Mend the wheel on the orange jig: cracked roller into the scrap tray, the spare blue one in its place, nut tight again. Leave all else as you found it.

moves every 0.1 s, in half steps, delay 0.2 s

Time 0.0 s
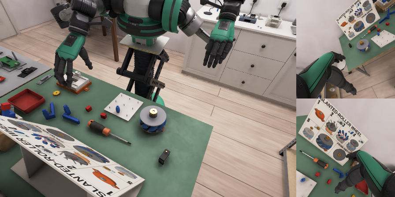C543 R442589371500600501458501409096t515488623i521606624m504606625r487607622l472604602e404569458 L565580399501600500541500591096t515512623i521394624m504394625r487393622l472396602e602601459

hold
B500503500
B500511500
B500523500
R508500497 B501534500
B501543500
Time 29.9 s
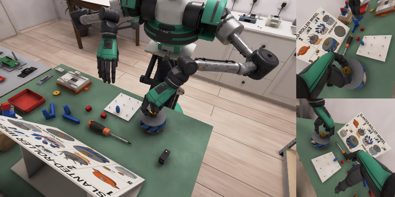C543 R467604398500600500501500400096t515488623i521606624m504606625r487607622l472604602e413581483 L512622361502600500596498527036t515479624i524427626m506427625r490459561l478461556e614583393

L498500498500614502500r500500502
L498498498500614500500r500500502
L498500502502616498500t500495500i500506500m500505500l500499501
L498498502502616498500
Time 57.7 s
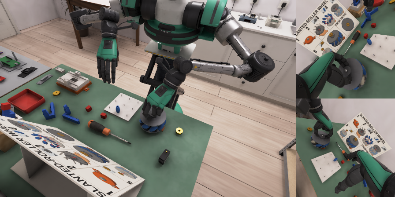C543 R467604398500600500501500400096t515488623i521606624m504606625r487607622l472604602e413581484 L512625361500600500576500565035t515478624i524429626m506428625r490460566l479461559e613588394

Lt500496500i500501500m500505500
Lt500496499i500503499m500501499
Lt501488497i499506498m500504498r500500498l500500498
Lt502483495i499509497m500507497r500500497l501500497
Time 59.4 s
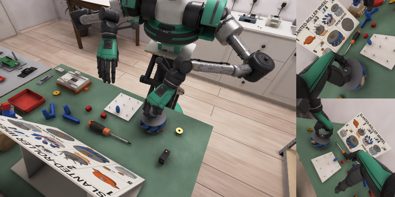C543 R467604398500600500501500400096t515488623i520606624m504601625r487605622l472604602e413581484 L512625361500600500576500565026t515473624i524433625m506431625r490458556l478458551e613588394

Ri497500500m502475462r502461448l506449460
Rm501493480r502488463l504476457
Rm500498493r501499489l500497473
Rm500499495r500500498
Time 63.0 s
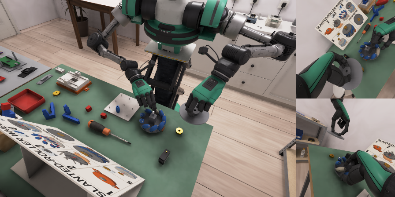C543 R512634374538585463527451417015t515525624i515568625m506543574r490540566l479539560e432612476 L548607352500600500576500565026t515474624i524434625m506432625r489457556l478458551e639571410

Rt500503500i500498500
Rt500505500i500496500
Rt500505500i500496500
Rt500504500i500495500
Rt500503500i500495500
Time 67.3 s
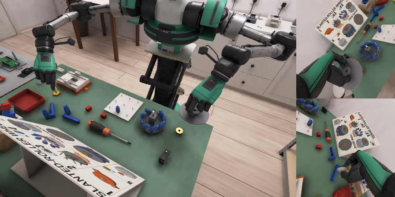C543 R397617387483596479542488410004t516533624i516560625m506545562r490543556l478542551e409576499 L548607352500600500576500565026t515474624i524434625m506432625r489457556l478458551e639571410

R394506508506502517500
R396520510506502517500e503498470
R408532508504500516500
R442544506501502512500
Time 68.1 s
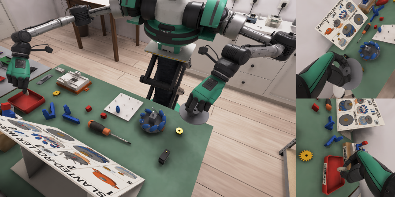C543 R367628389466593484542499409004t516533624i516560625m506545562r490543556l478542551e411579491 L548607352500600500576500565026t515474624i524434625m506432625r489457556l478458551e639571410

hold
R500522500
R500542500
R500548500
R500534500t501509497i501491497
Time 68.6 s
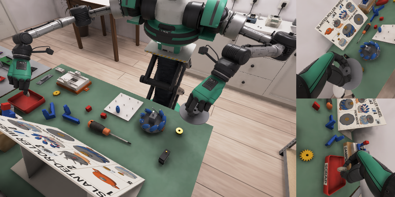C543 R367631389466593484542500409004t516533624i516560625m506545562r490543556l478542551e411580490 L548607352500600500576500565026t515474624i524434625m506432625r489457556l478458551e639571410

R502520500t500503499i500497499
Rt500499500i500501500
Rt500499500i500501500
Rt500498500i500502500
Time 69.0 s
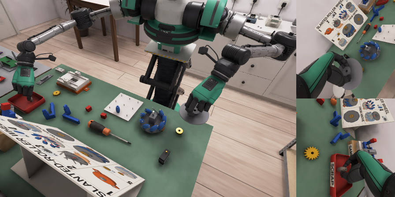C543 R367637389466593484542499409006t516532624i516561625m506545562r490543556l478542551e412582490 L548607352500600500576500565026t515474624i524434625m506432625r489457556l478458551e639571410

Rt501498500i500502500
Rt501495500i500506500m500500502r500499501l500499501
Rt500493500i500508500r500500503
Rt499494500i499506500m500499506r500499504l501498505
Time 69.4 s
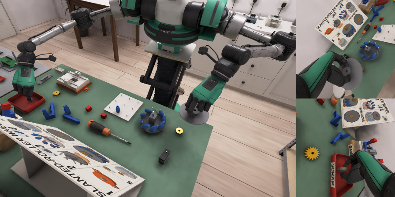C543 R367637389466593484542500409011t516529624i516565625m506545563r490543556l478541551e412582490 L548607352500600500576500565026t515474624i524434625m506432625r489457556l478458551e639571410

Rm500500506l501499504
Ri499501500m500500506r500497504
Rm500500502r500498504l500500502
Rm500500502r500498503
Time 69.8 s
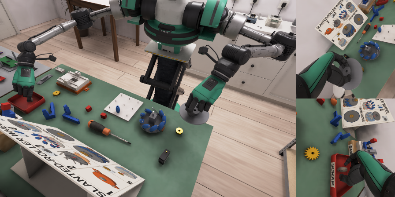C543 R367637389466593484542500409019t516523624i515571625m506544570r490541561l479540555e412582490 L548607352500600500576500565026t515474624i524434625m506432625r489457556l478458551e639571410

Rm500500502r500500502l500500502
Rr500500502
Rm500500502l500500502
Rr500501501
R500494500t499499500i500501500m500500502
R500468500l501500501
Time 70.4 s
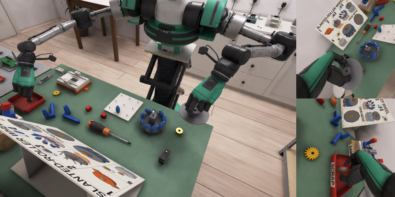C543 R367637389466593484542500409020t516523624i515571625m507544573r490540566l478539559e412582490 L548607352500600500576500565026t515474624i524434625m506432625r489457556l478458551e639571410

R504440500
R526422497t500499500
R554424494
R583448491e491472529
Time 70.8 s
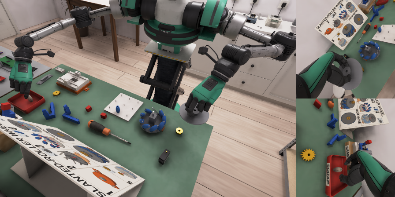C543 R369627389466593484542499409021t515522624i515572625m507544574r490540566l479539560e411579492 L548607352500600500576500565026t515474624i524434625m506432625r489457556l478458551e639571410

R605478488502502500500e495482527
R615496485
R617500485500502498500
R617502485500502498500
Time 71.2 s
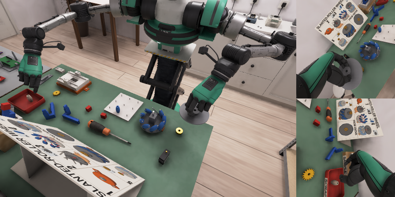C543 R389620387465593485541500409021t515521624i515572625m507544574r490540566l479539560e409575497 L548607352500600500576500565026t515474624i524434625m506432625r489457556l478458551e639571410

R617500485500502498500
R617500485500502500500
R617500485500504500500
R617500485e504506467
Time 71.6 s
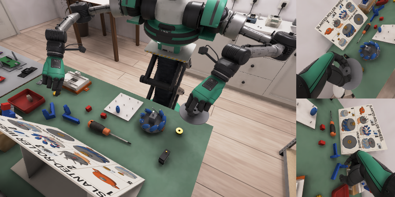C543 R412621384465593485539500408021t515521624i515572625m507544574r490540566l479539560e410577496 L548607352500600500576500565026t515474624i524434625m506432625r489457556l478458551e639571410

R615498485500502498500
R615498485
R617500485500502500500
R617498485500502500500
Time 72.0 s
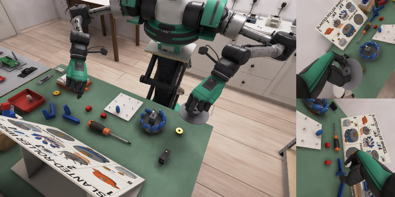C543 R436621381465593485538500407021t515521624i515572625m507544574r490540566l479539560e411579487 L548607352500600500576500565026t515474624i524434625m506432625r489457556l478458551e639571410

R617498485500502500500
R617500485500502500500
R611504485500502500500e536514428
R581518491500502500500
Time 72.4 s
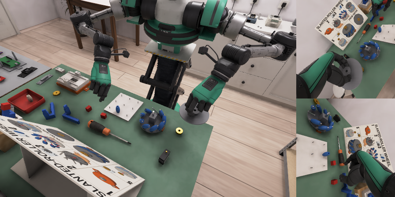C543 R460621378465593486536500407021t515521624i515572625m507544574r490540566l479539560e417584474 L548607352500600500576500565026t515474624i524434625m506432625r489457556l478458551e639571410

R546532495
R518528498
R504512500
hold
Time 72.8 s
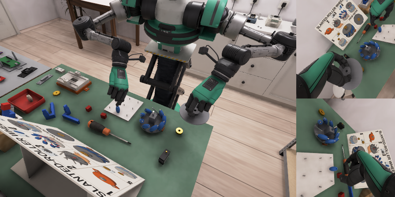C543 R472626376465593487535500406021t515521624i515572625m507544574r490540566l479539560e422586466 L548607352500600500576500565026t515474624i524434625m506432625r489457556l478458551e639571410

hold
hold
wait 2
R500514500t500501500i500499500
R500530500
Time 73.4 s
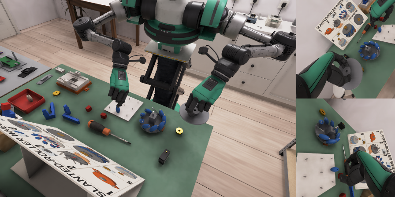C543 R472626376465593486535500407021t515521624i515572625m507544574r490540566l479539560e422587466 L548607352500600500576500565026t515474624i524434625m506432625r489457556l478458551e639571410

R502538500502502500500
R502534500
R500530500
R500528502
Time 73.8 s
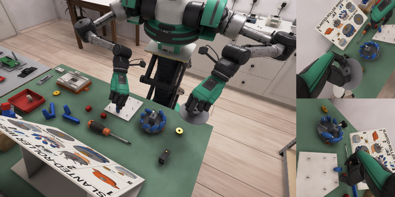C543 R472632376465593488535500406020t515522624i515572625m507544574r490540566l479539560e422589467 L548607352500600500576500565026t515474624i524434625m506432625r489457556l478458551e639571410

R500516500
hold
hold
Rt500502500i500497500
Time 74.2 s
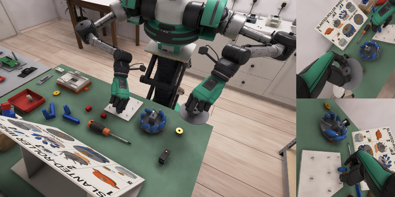C543 R472636376465593487535500406020t515522624i515571625m507544574r490540566l479539560e423591467 L548607352500600500576500565026t515474624i524434625m506432625r489457556l478458551e639571410

Rt500504500i500495500
Rt500504500i500495500
Rt500504500i500495500
Rt500504500i500495500
Rt500504500i500495500
Rt500504500i501494500
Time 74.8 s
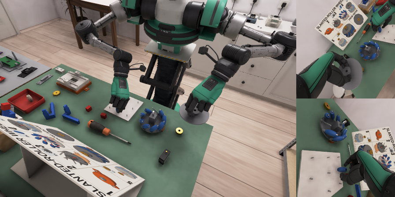C543 R472636376465593487535500406011t515528624i515564626m507544574r490540566l479539560e423591467 L548607352500600500576500565026t515474624i524434625m506432625r489457556l478458551e639571410

Rt500504500i501494500
Rt500501500i500498500
R500500502t500504499i500495498m500500499
Rt501509497i502491496m500500497r500500497l500500498
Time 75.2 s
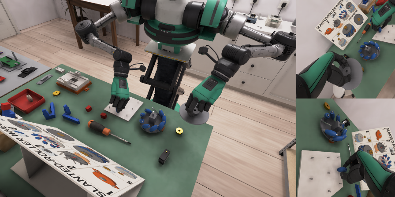C543 R472636376465593487535500406006t515530625i516560626m507544574r490540566l479539560e423591467 L548607352500600500576500565026t515474624i524434625m506432625r489457556l478458551e639571410

Rt501513496i502487495
Ri502488496m500500497r500500497l501500497
Rm500500497r500500497
Rm500500497l501500498
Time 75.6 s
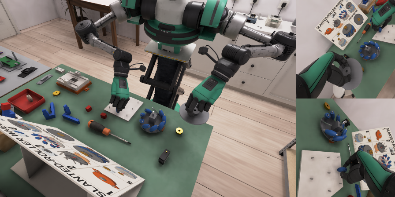C543 R472636376465593487535500406005t515532624i516559625m507544572r490540563l479539558e423591467 L548607352500600500576500565026t515474624i524434625m506432625r489457556l478458551e639571410

Rm500500497r500500497l500500498
hold
R500496500m500500497r499500497l500500498
R500478500
R500454500m500500497r500501498l500501498
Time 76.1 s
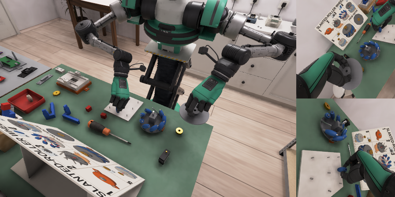C543 R472636376465593487535500406005t515532624i516559625m507544567r491540560l479539554e423591467 L548607352500600500576500565026t515474624i524434625m506432625r489457556l478458551e639571410

R500432500e491470493
R502422502500500498500m500501497r500501499l500501498e491464491
R514422502497498488500
R527432503491496477500r499501499l500501499
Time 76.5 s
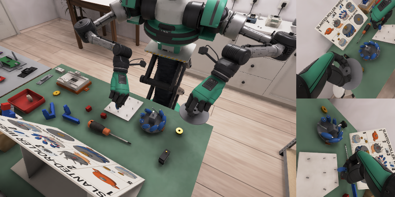C543 R472626376465593487535500406005t515532624i516559625m507545564r490541557l479540552e422586466 L548607352500600500576500565026t515474624i524434625m506432625r489457556l478458551e639571410

R537458504488494469500
R543482503488494465500
R545498503488494463500r500501499
R545500503488494461500
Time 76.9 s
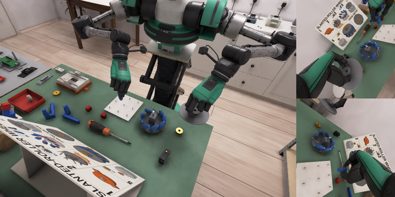C543 R480615376484597479537486408005t515532624i516559625m507545562r490542556l478542551e420586469 L548607352500600500576500565026t515474624i524434625m506432625r489457556l478458551e639571410

R545500505488494461500
R545500505488494463500
R545502503486496463500
R545506503486496463500
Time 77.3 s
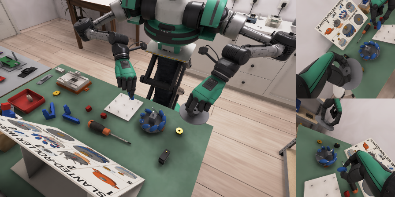C543 R489615377508596472535471411005t515532624i516559625m507545562r490543556l478542551e420592474 L548607352500600500576500565026t515474624i524434625m506432625r489457556l478458551e639571410

R545518503488494465500
R542532501488494469500
R532546500492498481500e516536514
R522548498497500492500
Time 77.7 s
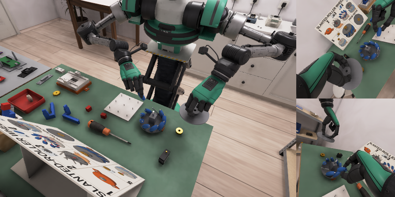C543 R499617377532588465529456415005t515532624i516559625m507545562r490543556l478542551e422600478 L548607352500600500576500565026t515474624i524434625m506432625r489457556l478458551e639571410

R510532499
R504512500
hold
hold
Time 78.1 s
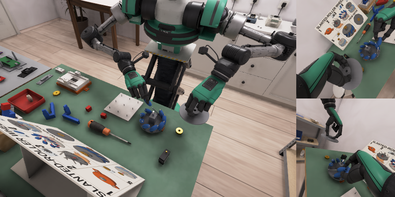C543 R503624377538585463526452416005t515532624i516559625m507545562r490543556l478542551e424604479 L548607352500600500576500565026t515474624i524434625m506432625r489457556l478458551e639571410

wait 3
R502502500
R504504498498500498500
R506508497498500496500
R506508497
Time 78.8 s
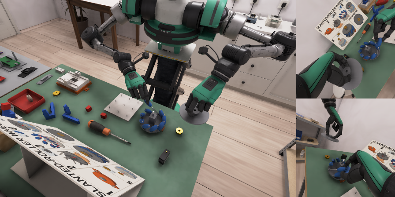C543 R504625376538585463526452416005t515532624i516559625m507545562r490543556l478542551e425604479 L548607352500600500576500565026t515474624i524434625m506432625r489457556l478458551e639571410

R508508497
R508508497
R508508499
R508508499
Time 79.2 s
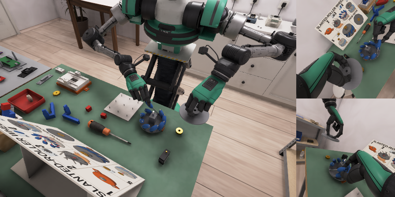C543 R505627376539584462526451417005t515532624i516559625m507545562r490543556l478542551e426606479 L548607352500600500576500565026t515474624i524434625m506432625r489457556l478458551e639571410

R508508499
R508508497
R508508497
R508508499
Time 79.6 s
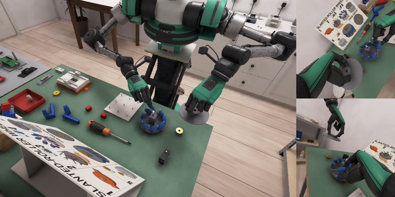C543 R507629375539584462526451417005t515532624i516559625m507545562r490543556l478542551e427607478 L548607352500600500576500565026t515474624i524434625m506432625r489457556l478458551e639571410

R508508499
R508508499
R508508497
R508508497
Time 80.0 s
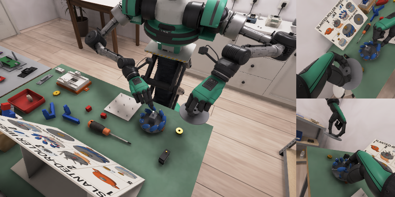C543 R509630375539584462526451417005t515532624i516559625m507545562r490543556l478542551e429609478 L548607352500600500576500565026t515474624i524434625m506432625r489457556l478458551e639571410

R508508499
R508508499
R508508499
R510508499
